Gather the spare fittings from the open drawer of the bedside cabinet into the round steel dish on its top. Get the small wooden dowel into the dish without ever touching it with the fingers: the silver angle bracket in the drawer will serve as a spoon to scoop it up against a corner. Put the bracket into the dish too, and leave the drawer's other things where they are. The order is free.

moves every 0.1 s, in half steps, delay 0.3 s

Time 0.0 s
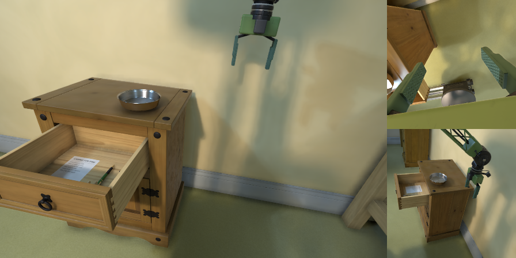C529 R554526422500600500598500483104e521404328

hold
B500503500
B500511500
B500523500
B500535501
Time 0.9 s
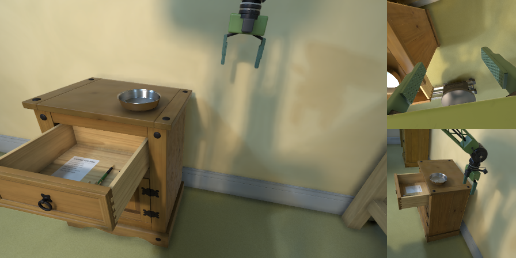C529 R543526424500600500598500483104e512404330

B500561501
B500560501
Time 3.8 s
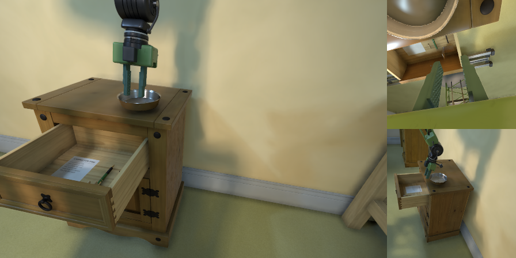C529 R462552384495597474599500483033e445397336

R458580434498500501500
R459578436496498501500
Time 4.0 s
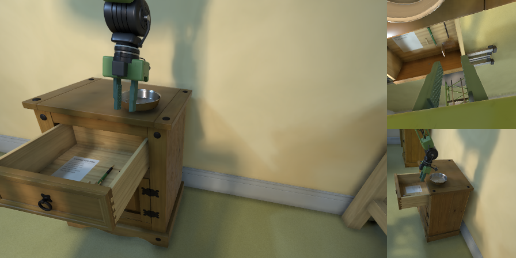C529 R458560376495596472599500483033e445399338

R461572442
R466564449
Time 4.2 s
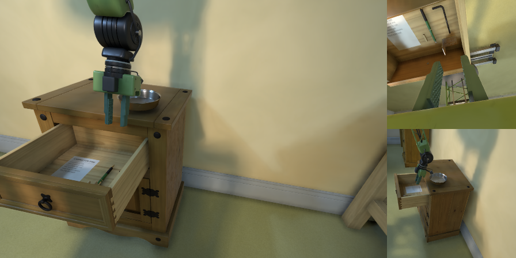C529 R453569368495596472599500483033e444402341

R474546460
R485528476
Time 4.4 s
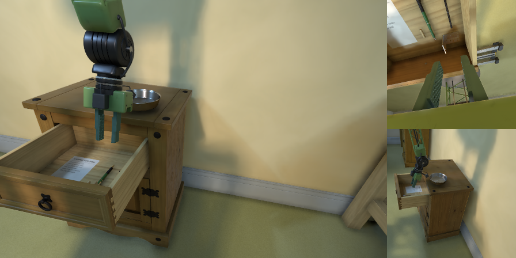C529 R449577361495595470599500484033e443407346

R493512488
hold
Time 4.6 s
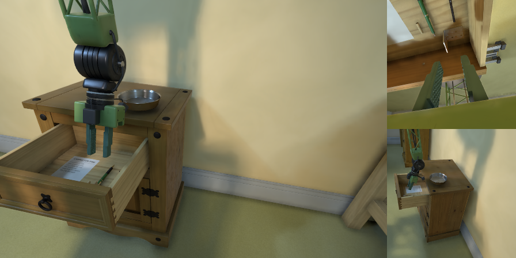C529 R446583357495595470599500484033e442411350

hold
hold
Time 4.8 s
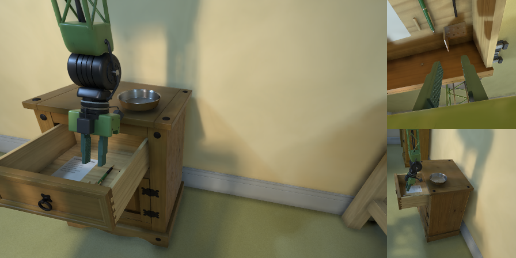C529 R443588352495595470599500484033e441414351

hold
hold
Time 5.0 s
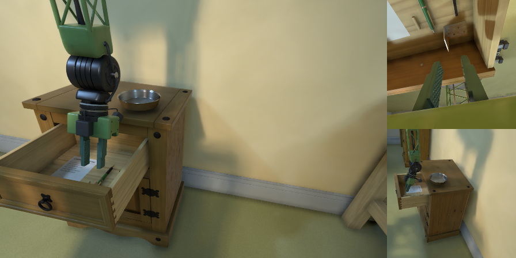C529 R443588352495595470599500484033e441414352

R501500502
hold
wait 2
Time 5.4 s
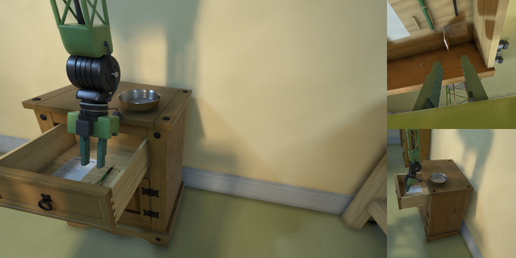C529 R443588352495595470599500484033e441414352

R499508498504500499500
R497520499508502499500
R494538496516502498500
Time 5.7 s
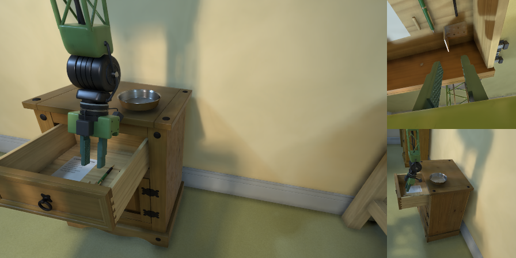C529 R443588352495595470599500484033e442414352

R492552495525500497500
R490556495528500496500
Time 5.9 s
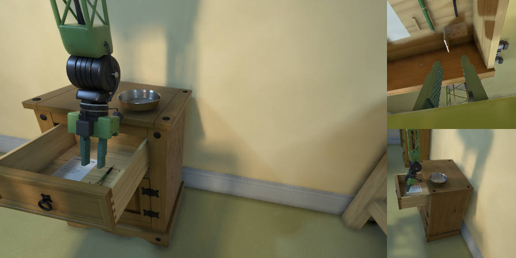C529 R443589352495596471599500484033e442414352

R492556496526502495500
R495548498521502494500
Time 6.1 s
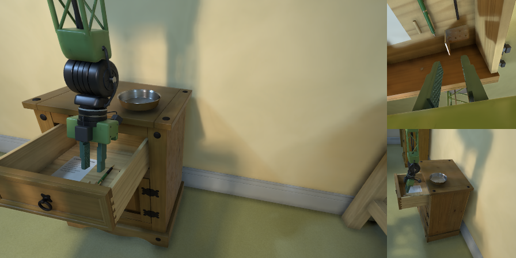C529 R443591352495597474599501483033e442417353

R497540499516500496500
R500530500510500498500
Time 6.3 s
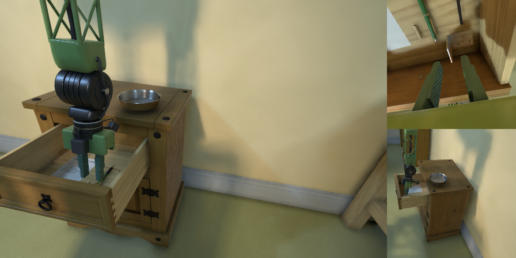C529 R441599351497599487599501483033e442421356

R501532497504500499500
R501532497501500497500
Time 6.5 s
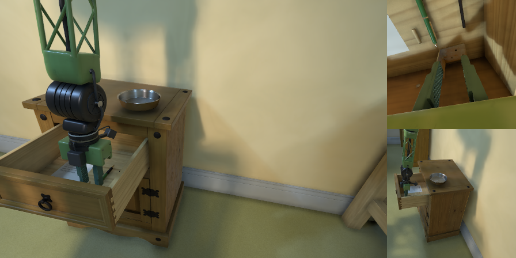C529 R441605351499600495598500482033e443426359

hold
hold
